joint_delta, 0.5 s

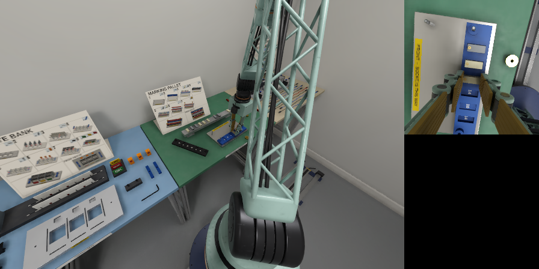R joints 44 35 125 1 20 -137, 474 -424 53, 0 0 -100, -100 -4 0, 33. Torso joints 146. Camera 45 163 717, 56 -41 -71, -59 -81 0

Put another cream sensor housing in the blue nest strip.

R500501500500499500512
